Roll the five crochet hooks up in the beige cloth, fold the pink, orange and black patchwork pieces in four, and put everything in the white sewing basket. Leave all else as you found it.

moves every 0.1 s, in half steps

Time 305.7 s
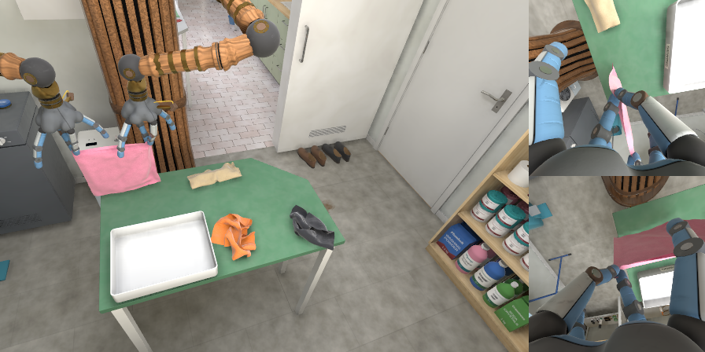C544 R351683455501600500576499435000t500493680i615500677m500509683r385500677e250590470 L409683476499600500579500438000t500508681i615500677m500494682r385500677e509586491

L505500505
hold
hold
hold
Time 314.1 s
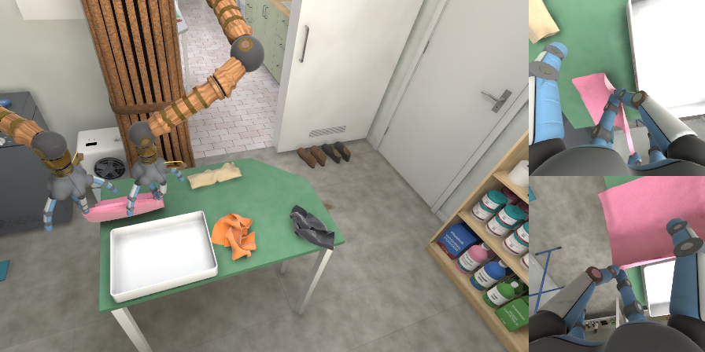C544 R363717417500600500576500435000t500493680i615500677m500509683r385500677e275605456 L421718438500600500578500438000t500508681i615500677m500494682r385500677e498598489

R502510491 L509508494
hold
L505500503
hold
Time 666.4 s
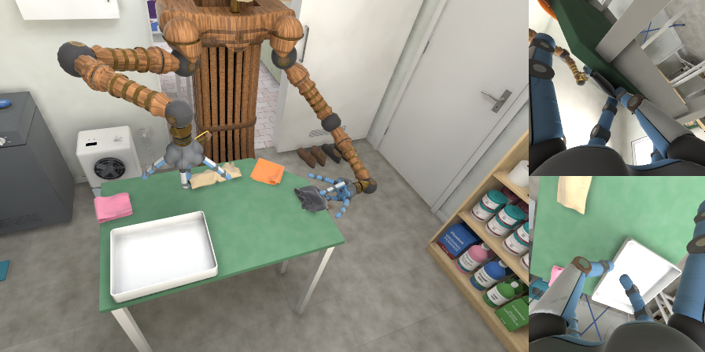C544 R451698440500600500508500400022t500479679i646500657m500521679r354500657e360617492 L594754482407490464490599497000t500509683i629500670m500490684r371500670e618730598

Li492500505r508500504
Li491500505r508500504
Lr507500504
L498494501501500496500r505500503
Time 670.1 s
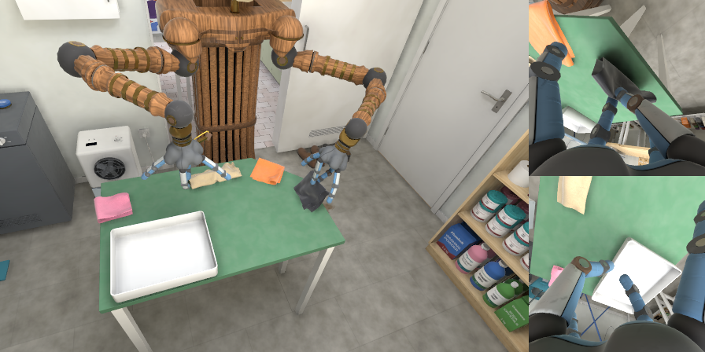C544 R451698440500600500508500400022t500479679i646500657m500521679r354500657e360617492 L580726477462591485585540533000t500509683i616500677m500490684r385500677e649655583

L494488500503500495500
L489482499504500493500
L487478499504500491500
L485474498503500489500
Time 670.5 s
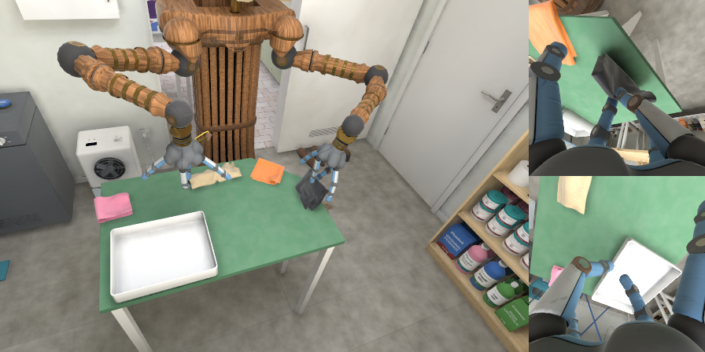C544 R451698439500600500508500400022t500479679i646500657m500521679r354500657e360617492 L578722476468594488587534535000t500509683i616500677m500490684r385500677e648650579

L485472498503500489500
L484474496503500489500
L486476495504500491500
L484476496502502493500e486472471
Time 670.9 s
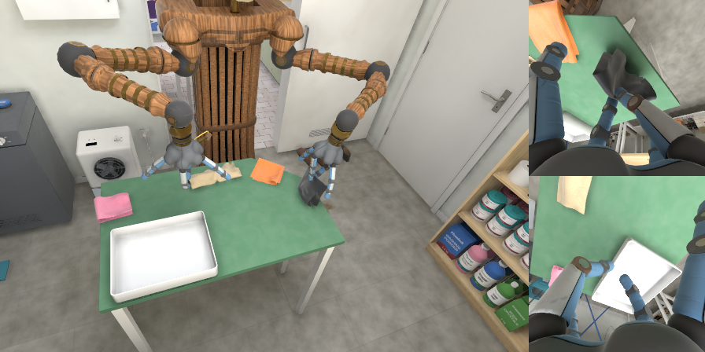C544 R450698439500600500508500400022t500479679i646500657m500521679r354500657e360617492 L575717475475596490590527535000t500508683i616500677m500490684r385500677e645643573

L484476496503500495500e487472475
L484476496503500495500
L484478494503500495500
L484480496501500496500
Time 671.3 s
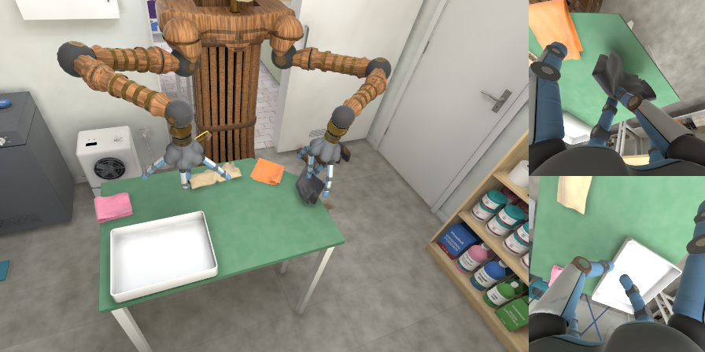C544 R450698440500600500508500400022t500479679i646500657m500521679r354500657e360617492 L572712473479597492591523536000t500508683i616500677m500490684r385500677e643637568

L487482497501500496500
L492486500
L496492501
hold
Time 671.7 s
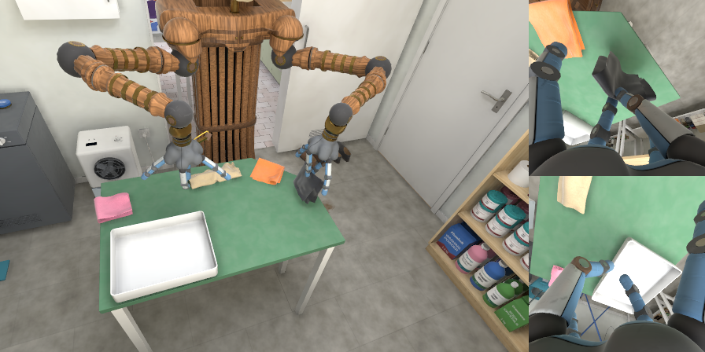C544 R450698439500600500508500400022t500479679i646500657m500521679r354500657e360617492 L570710473480598493591521536000t500508683i616500677m500490684r385500677e641635566

hold
hold
hold
hold
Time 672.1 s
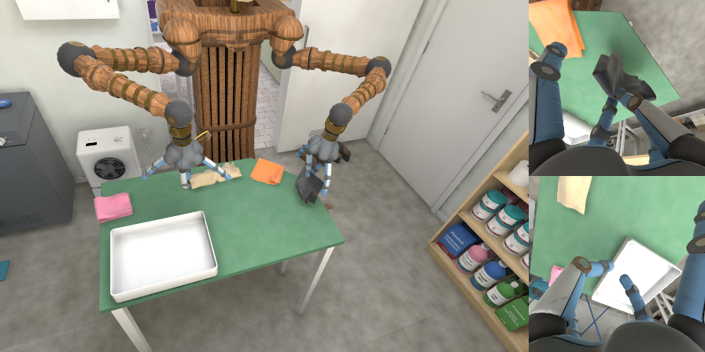C544 R450698439500600500508500400022t500479679i646500657m500521679r354500657e360617492 L570710473480598493591521536000t500508683i616500677m500490684r385500677e641635566

L501498502499500498500
hold
hold
hold
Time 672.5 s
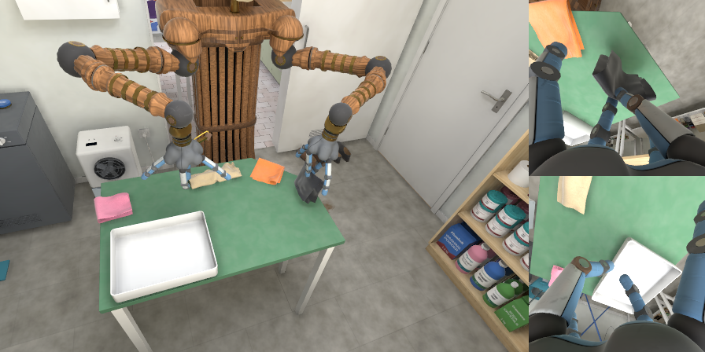C544 R450698439500600500508500400022t500479679i646500657m500521679r354500657e360617492 L570710473481598492591520536000t500508683i616500677m500490684r385500677e641635566

hold
hold
hold
hold
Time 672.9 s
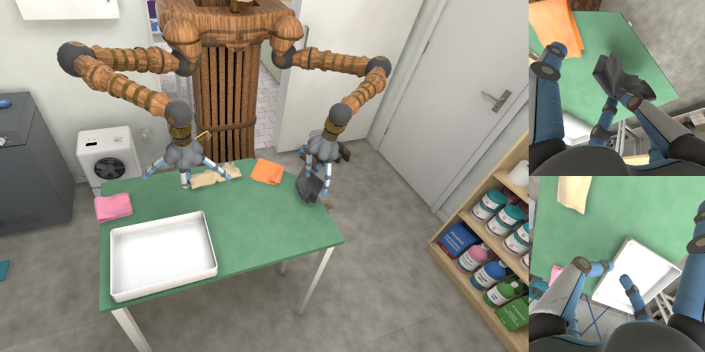C544 R450698439500600500508500400022t500479679i646500657m500521679r354500657e360617492 L570710473481598492591520536000t500508683i616500677m500490684r385500677e641635566

hold
hold
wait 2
R501496502 L499496502
R501488502e507490494 L499488502e497490495
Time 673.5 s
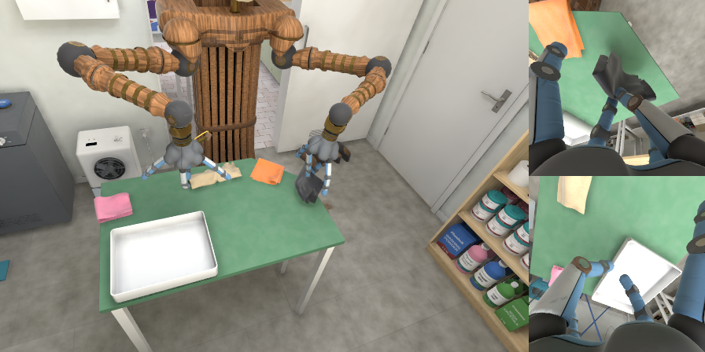C544 R450698439500600500508500400022t500479679i646500657m500521679r354500657e360617492 L570710473481598492591520536000t500508683i616500677m500490684r385500677e641635566

R501474502e507476494 L501474502e497476495
R499460504e507466494 L501460502e498466494
R499450504e505460495 L501450504e498460494
R499444504e507456494 L501446504e497456495
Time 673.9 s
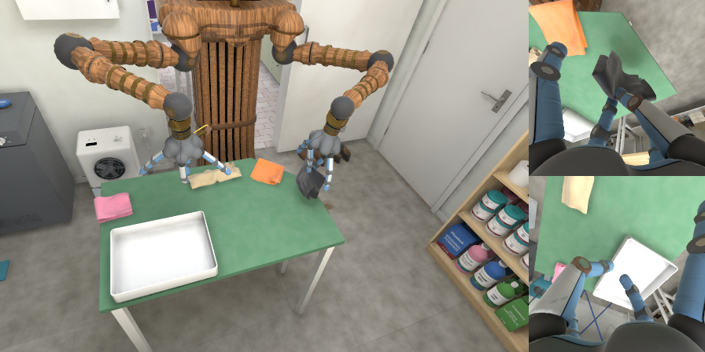C544 R450690439500600500508500400022t500479679i646500657m500521679r354500657e360609492 L570702473481598492591520536000t500508683i616500677m500490684r385500677e641627566

R501448502e507458494 L501448502e497456495
R501456502e507462494 L501454502e496462493
R501462502e506466492 L501462502e498466492
R501460502e506462492 L499460502e498464492
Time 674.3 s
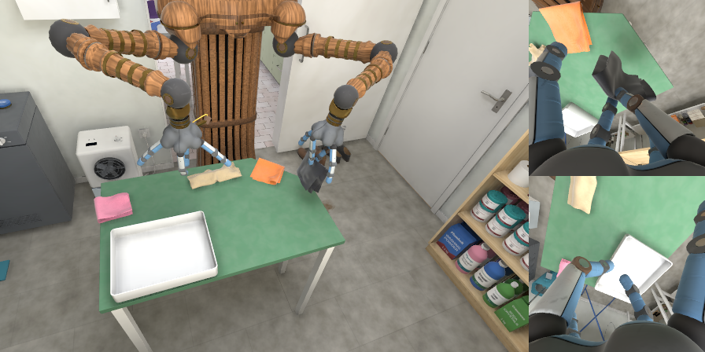C544 R450680439500600500508500400022t500479679i646500657m500521679r354500657e360599492 L570692473481598493591520536000t500508683i616500677m500490684r385500677e641617566

R501454502e507458494 L499454502e497458495
R499456504e507462494 L501456502e497462495
R499460504e505466495 L501462504e498466494
R501460502e506466492 L501462502e498466494
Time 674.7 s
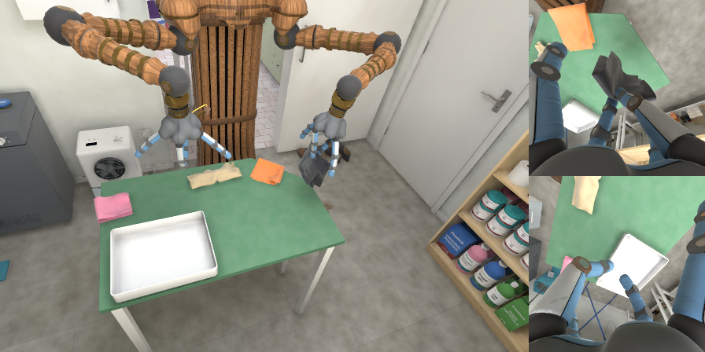C544 R450672440500600500508500400022t500479679i646500657m500521679r354500657e360590492 L570684473481598492591520536000t500508683i616500677m500490684r385500677e641608566

R501464502e506464492 L501464502e498464492
R501474502e506472492 L499474502e498472492
L499488504e499488496
hold
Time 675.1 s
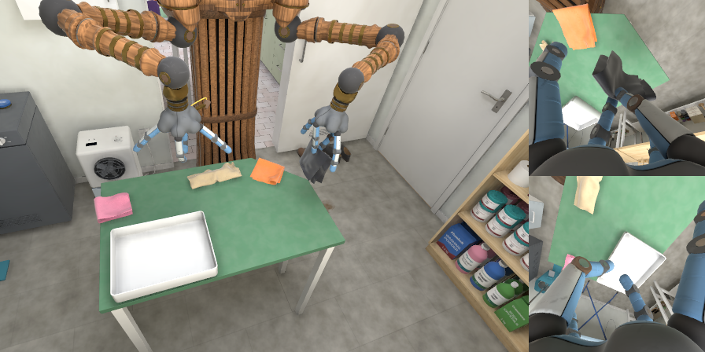C544 R450666439500600500508500400022t500479679i646500657m500521679r354500657e360584492 L570678473481598492591520536000t500508683i616500677m500490684r385500677e641602566

L501498502
hold
R499496504
hold
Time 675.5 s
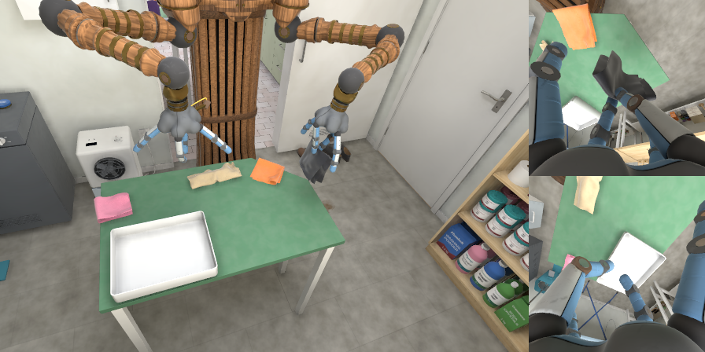C544 R450666439500600500508500400022t500479679i646500657m500521679r354500657e360584492 L570678473481598492591520536000t500508683i616500677m500490684r385500677e641602566

hold
hold
hold
B500498500
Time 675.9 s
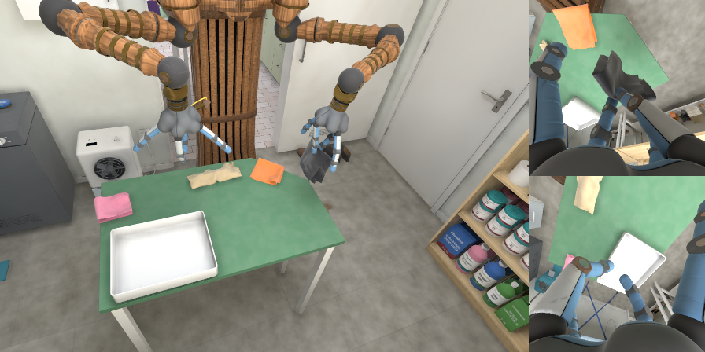C544 R450666439500600500508500400022t500479679i646500657m500521679r354500657e360584492 L570678473481598492591520536000t500508683i616500677m500490684r385500677e641602566

B500494500
B501486500
B501477500
B501469500
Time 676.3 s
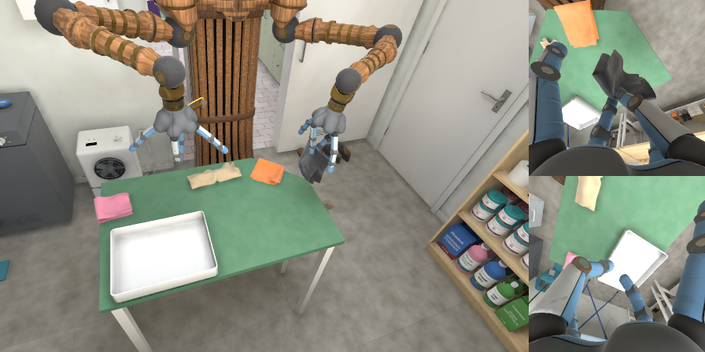C544 R446665438499600500508500400022t500479679i646500657m500521679r354500657e355584490 L566678471480598492591521536000t500508683i616500677m500490684r385500677e636602564

B501462500
B502455500
B502449500
B502445500
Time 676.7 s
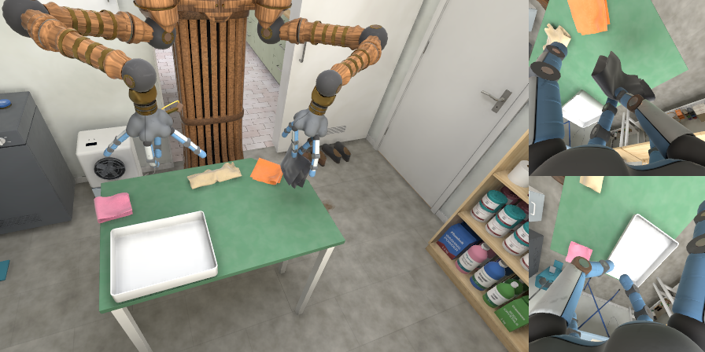C544 R428666430500600500507500400022t500479679i646500657m500521679r354500657e337584483 L548678464481598492591521536000t500508683i616500677m500490684r385500677e618602556

B502442500
B502439500
B502437500
B502436499
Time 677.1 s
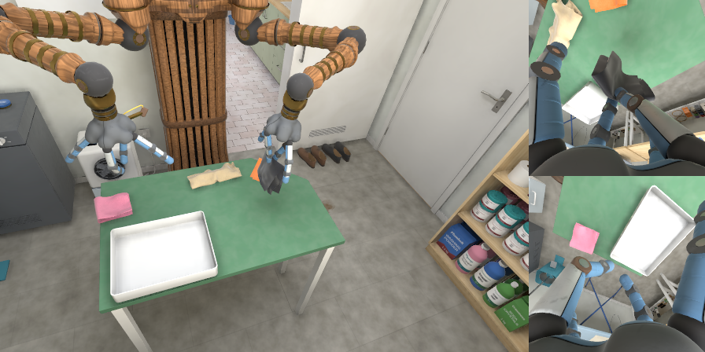C544 R406666422500600500508500400022t500479679i646500657m500521679r354500657e313584473 L526678455481598492591521536000t500508683i616500677m500490684r385500677e593602547

B502437499
B502439500
B502443500
B502447500
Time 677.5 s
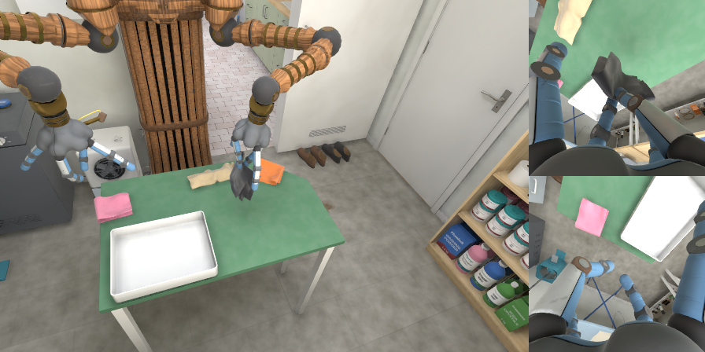C544 R377666411500600500507500400022t500479679i646500657m500521679r354500657e287584464 L497678444481598493591520536000t500508683i616500677m500490684r385500677e568602537

B502451500
B501457500
B501464500
B501471500
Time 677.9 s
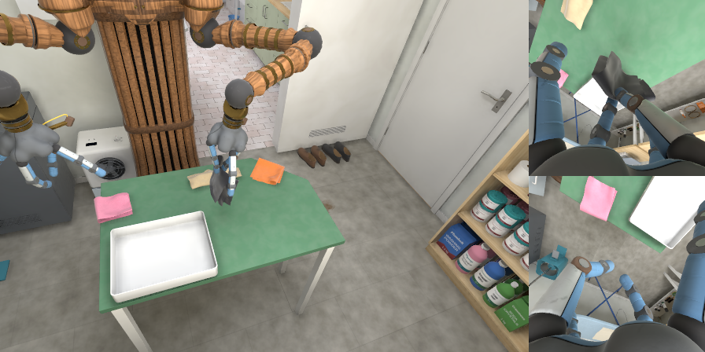C544 R359666404500600500507500400022t500479679i646500657m500521679r354500657e270584457 L479678437481598493591520536000t500508683i616500677m500490684r385500677e550602530

B501479500
B500487500
hold
hold
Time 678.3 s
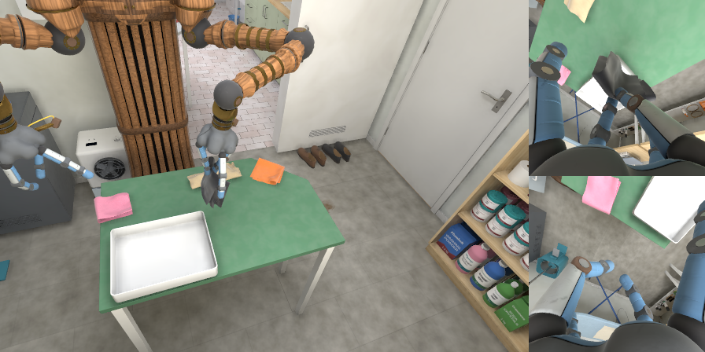C544 R353666402500600500507500400022t500479679i646500657m500521679r354500657e264584454 L473678435481598493591520536000t500508683i616500677m500490684r385500677e544602528

hold
hold
hold
hold
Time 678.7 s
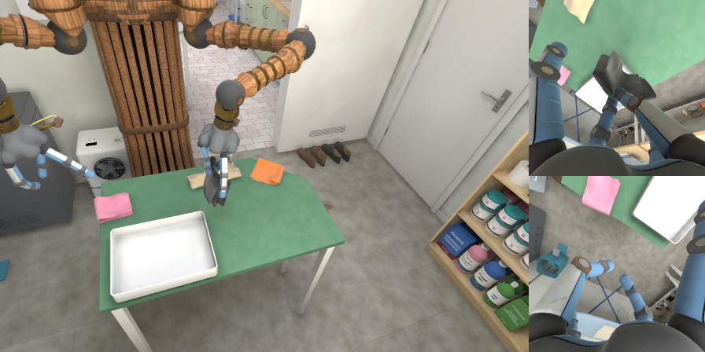C544 R354666402500600500507500400022t500479679i646500657m500521679r354500657e264584455 L474678435481598492591521536000t500508683i616500677m500490684r385500677e545602528

L499498502
hold
hold
hold
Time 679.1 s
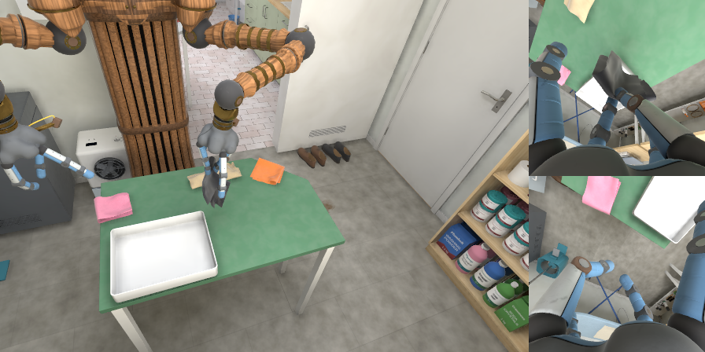C544 R354666402500600500507500400022t500479679i646500657m500521679r354500657e264584455 L474678435481598492591520536000t500508683i616500677m500490684r385500677e544602528

hold
hold
hold
hold
hold
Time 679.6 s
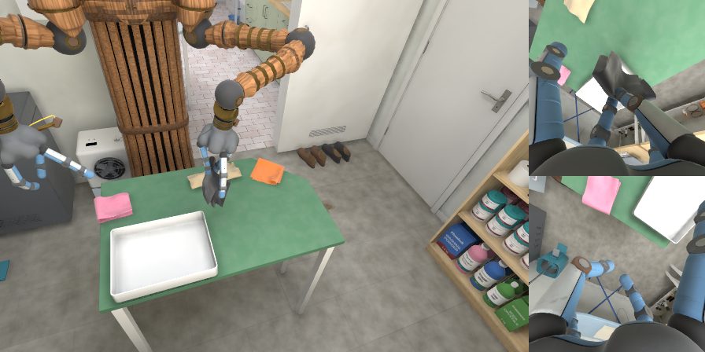C544 R354666402500600500507500400022t500479679i646500657m500521679r354500657e264584455 L474678435481598492591520536000t500508683i616500677m500490684r385500677e545602528

hold
R500500506500496500500t500498500m500501500 L496500499
R498504509499492498500t500493500m500507500 L488504495
R493510512499486498500t500488500m500512500 L476508488499500502500
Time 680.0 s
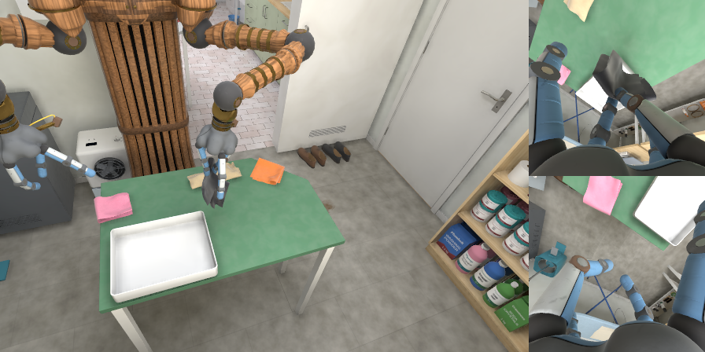C544 R354666403500600500510500401025t500477679i646500657m500522679r354500657e263585455 L473678434481598492591521536000t500508683i616500677m500490684r385500677e544602527

R489516513499480496500 L466510482497500505500
R486522518499474496500 L459512478497502505500e482520463
R485524523501470496500 L453516473498502507500e479518460
R486526525500468494500 L450516470498502507500
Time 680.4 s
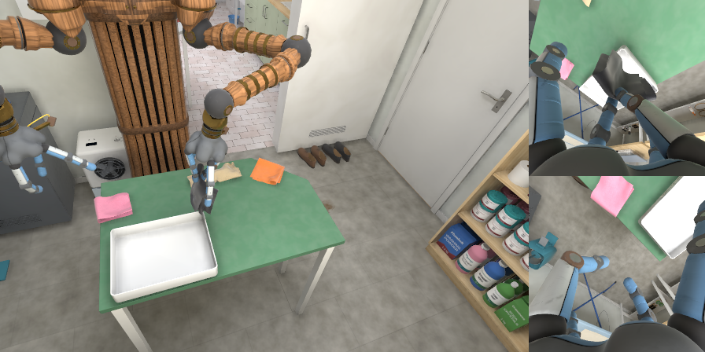C544 R351672406504600500532499405046t500467679i646500657m500533679r354500657e258590457 L463682428476597491590525534000t500508683i616500677m500490684r385500677e541606520

R486526525498466494500e475532513 L449516470498502507500
R485526523498468494500e478530512 L449516470495500505500
R486526525500468494500e480532512 L450518470495500505500
R486526525500468494500 L450516470496502507500
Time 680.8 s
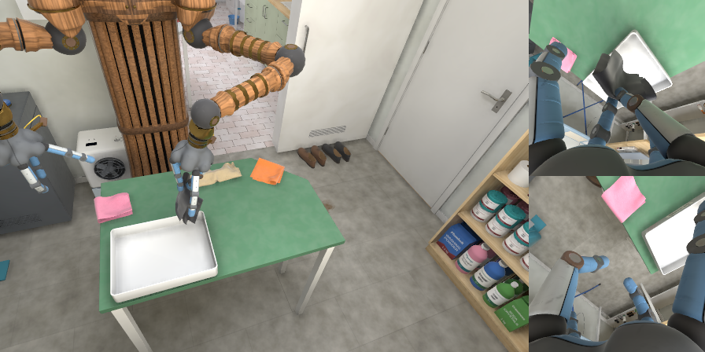C544 R348677411508600501552497415046t500467679i646500657m500533679r354500657e252596461 L453685421473596490590529533000t500508683i616500677m500490684r385500677e536610511

R486526525499468496500 L449516472498502507500
R488526524499468496500 L451518472498500507500e472524464
R488526524500466494500 L451518472496500507500
R488526524500466494500e483530513 L453516473496500507500
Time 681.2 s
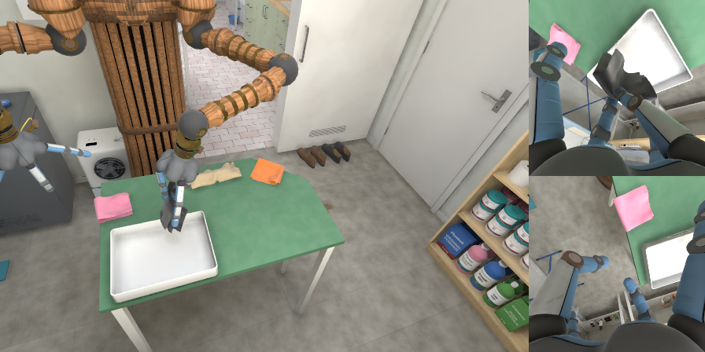C544 R344684416512599504574493433046t500467679i646500657m500533679r354500657e246604466 L440690413467594489588535532000t500508683i616500677m500490684r385500677e530616504

R490526523498468494500 L454516475496502507500
R492528525497470495500 L461518477496500507500
R496530524496468493500 L462520481496500509500
R498528523496468493500 L466516482496500509500
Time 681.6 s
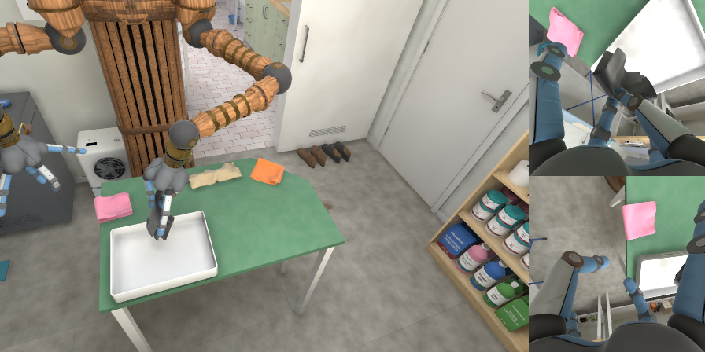C544 R343690420516599504586489451046t500467679i646500657m500533679r354500657e242611470 L431694408462592487586540531000t500508683i615500677m500490684r385500677e525622498

R499530525496468493500 L465516487494500510500e484526486
R498532523496468493500 L467516486494500510500
R498530523495470491500e490532515 L467518486496500509500e490520494
R500530525495470491500 L467518486496500509500e482534488
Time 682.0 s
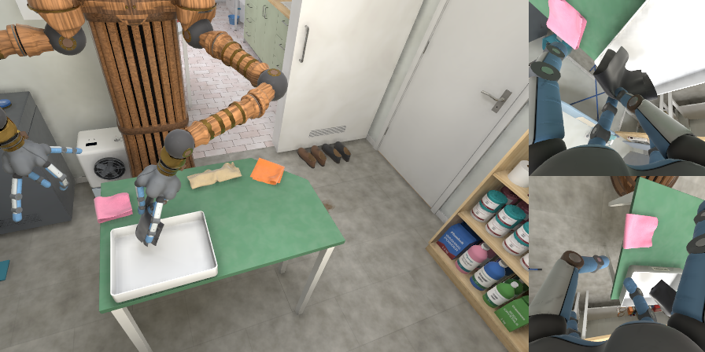C544 R343697424520598506595482474046t500467679i646500657m500533679r354500657e239618474 L423698404456588485583547529000t500509683i616500677m500490684r385500677e521627496

R499530525496468493500 L467516486496500509500e480542489
R500530523496468493500 L467518486496500509500e480536489
R499530521496470493500 L470520487496500509500
R499530521496474493500 L473520491496500507500
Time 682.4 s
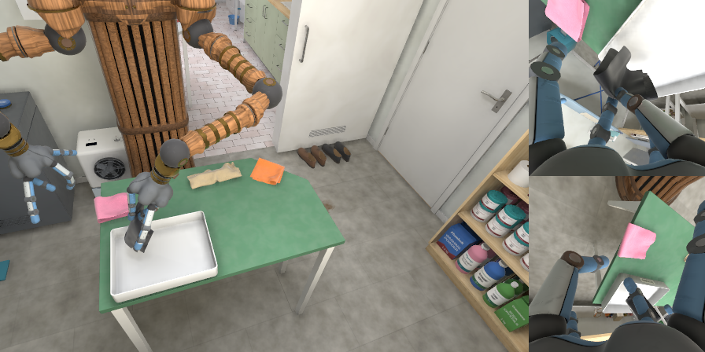C544 R342705430525596509597475500046t500467679i646500657m500533679r354500657e236625478 L415703400449584483580554528000t500509683i616500677m500490684r385500677e518634493

R501528520495476491500 L477520492496498507500
R503526520495480491500 L482522495
R502524516496484493500 L487526497499500502500
R504524514498486494500 L487526497499500502500
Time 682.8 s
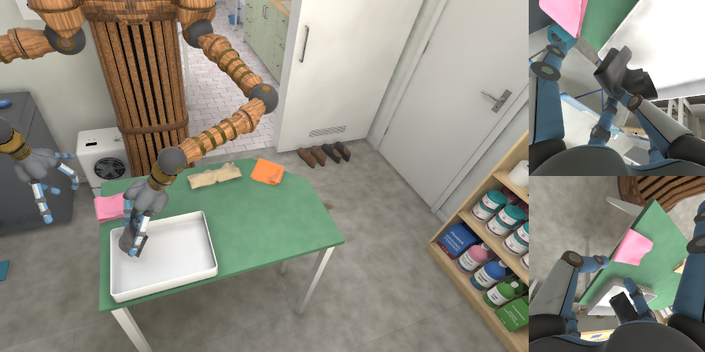C544 R343710433529595510594469514046t500467679i646500657m500533679r354500657e235632483 L411707399447583481578556527000t500509683i616500677m500490684r385500677e515639492

R504526515498486494500 L489528499499500502500e486522495
R504524515496486493500 L491526498499500502500e488514495
R504522514496486493500 L490524501499500502500
R504520514498488494500 L490522501
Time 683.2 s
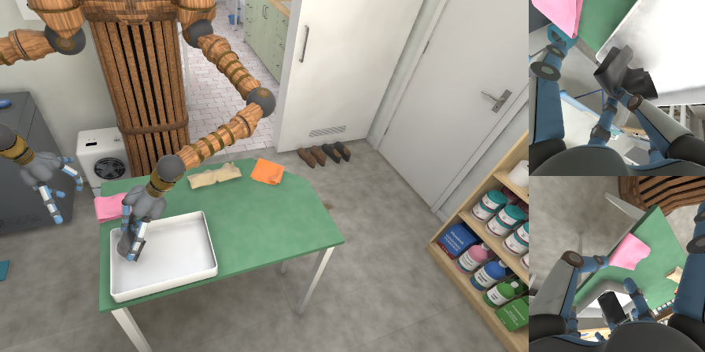C544 R343716435533594511590465525046t500467679i646500657m500533679r354500657e234638486 L409714398445582481577558527000t500509683i616500677m500490684r385500677e513643492

R503516512498490494500 L494518500499500502500
R502510508499492496500 L496512501
R502506506499496498500 L499506502
L499502502
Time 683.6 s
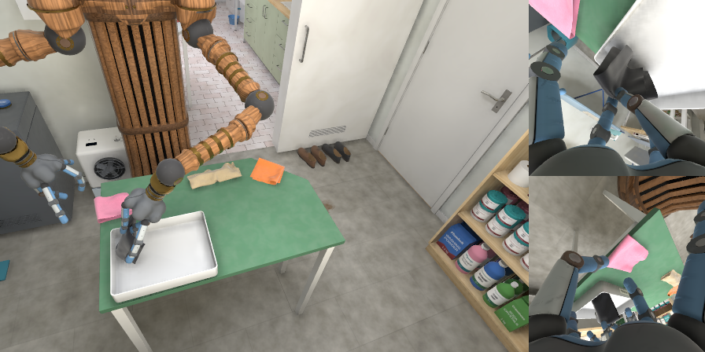C544 R344719437535593513587462530046t500467679i646500657m500533679r354500657e234641487 L407717397445581481576559527000t500509683i616500677m500490684r385500677e512646492

hold
hold
hold
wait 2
R503498503e502496493 L505498505
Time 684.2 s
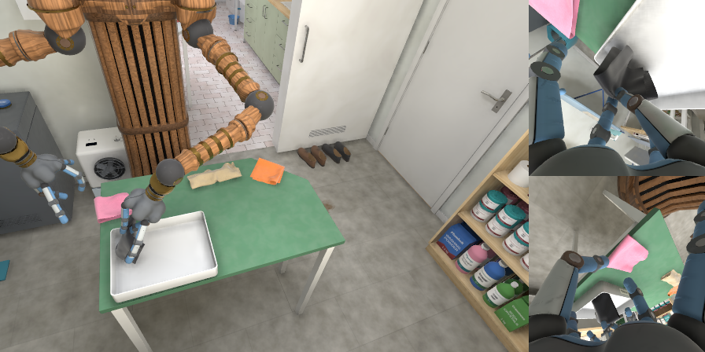C544 R344719437535593513588462530046t500467679i646500657m500533679r354500657e234641487 L407717397445581481576559527000t500509683i616500677m500490684r385500677e512646492

R505498503e504496491
hold
hold
hold
